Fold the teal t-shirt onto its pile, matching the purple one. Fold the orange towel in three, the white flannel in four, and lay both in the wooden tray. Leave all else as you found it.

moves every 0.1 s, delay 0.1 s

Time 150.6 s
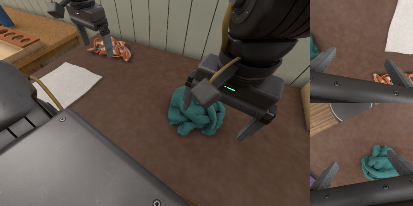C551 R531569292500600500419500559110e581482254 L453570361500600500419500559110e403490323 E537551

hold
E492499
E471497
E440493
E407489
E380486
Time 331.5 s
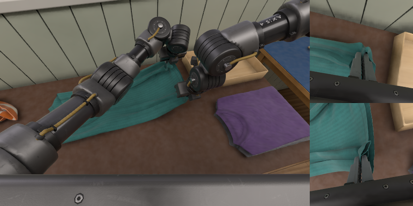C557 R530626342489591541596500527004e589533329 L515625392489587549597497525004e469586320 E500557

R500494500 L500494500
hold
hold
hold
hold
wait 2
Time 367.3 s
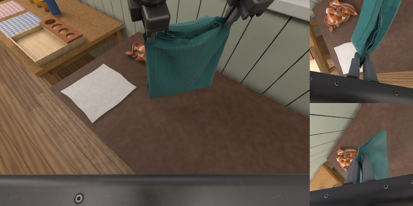C557 R551562359498592540524539411008e605491300 L494562343495592539524539411008e441479297 E500557

R473493488503511504500 L468493515504512503500
R472494488503511505500e477484496 L468493515504512503500
R473495489503510504500e475480492 L470495514504511503500
R477496489503509503500e477484494 L474496512504510502500
R482497491503507503500 L480497509503507502500
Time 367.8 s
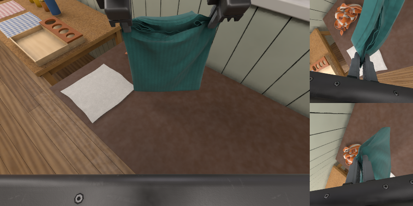C557 R538560354500589545505545411008e593484298 L478560351499589545504545411008e425479296 E500557

R487498494502505503500 L486498507502505501500
L494499504501503501500
hold
hold
R500499499 L500499499
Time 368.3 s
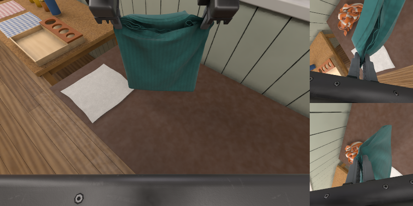C557 R535559352500588547500547412008e590483298 L474559352500588547500547412008e421480295 E500557

hold
hold
hold
hold
R500499500
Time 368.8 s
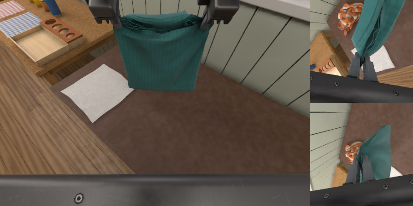C557 R535559352500588547500547412008e590483298 L474559352500588547500547412008e421480295 E500557

hold
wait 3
E500489
E500468
E500448
E500444
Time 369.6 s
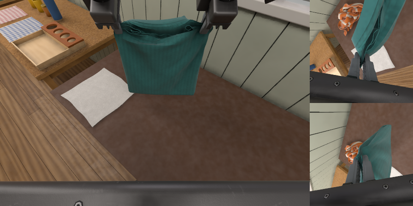C553 R535560351500588547500547412008e590484297 L474560352500588547500547412008e421481294 E500553

E500459
hold
hold
hold
hold
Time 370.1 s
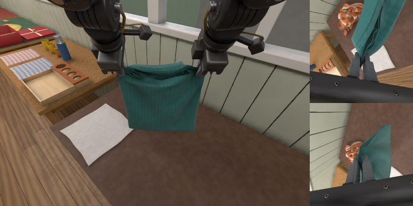C543 R535563350500588547500547412008e590487296 L474564350500588547500547412008e421484293 E500543

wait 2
B499500500
B490500500
B475500500
R500498495 B464500503
B462500505
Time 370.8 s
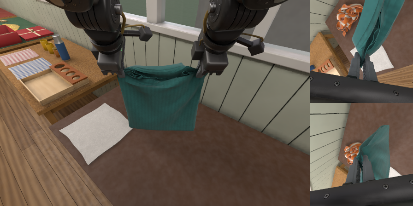C544 R535564349500589546500546411008e590487291 L474565349500589546500546411008e421484288 E500543

B469499505
B484500504
B497500497
B501500486
B501500476
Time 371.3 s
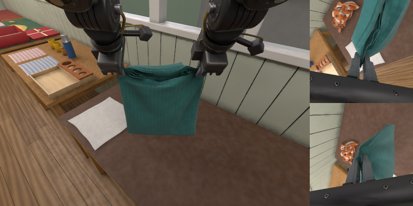C543 R535563350500588547500547412008e591488295 L474564350500588547500547412008e422484294 E500543

L503497496 B501500468
R503496492501501500500 B500500461
B499500454
L500501502 B500500447
R500501503 B501500442
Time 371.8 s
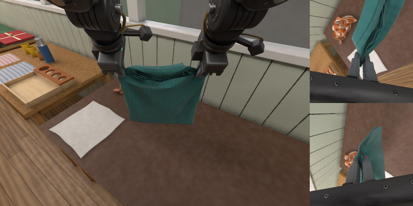C543 R535563350500588547499547412007e592487295 L475564350500588547500547412008e423484295 E500543

B501500436
L502499498 B500500431
R502498497 L502498497 B500500426
B500500423
B500500422
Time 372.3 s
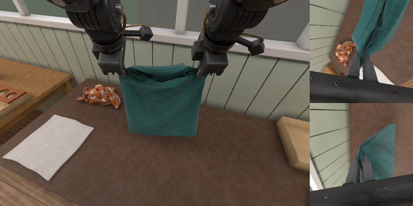C543 R535563350500588547499547412007e592487293 L475564350500588547500547412008e423484295 E500543

L500500501500501500500 B500500419
R500500500 L500500500 B501500418
B501500420
B500500422
B500500425
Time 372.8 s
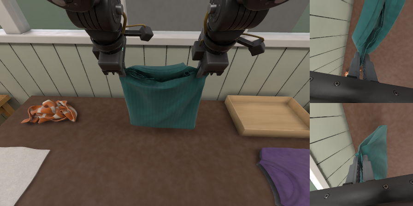C543 R535564349500588547499547412007e592487293 L475564350500588547499547412008e423484295 E500543

B500500428
B501500432
B501500438
B500500444
B500500451
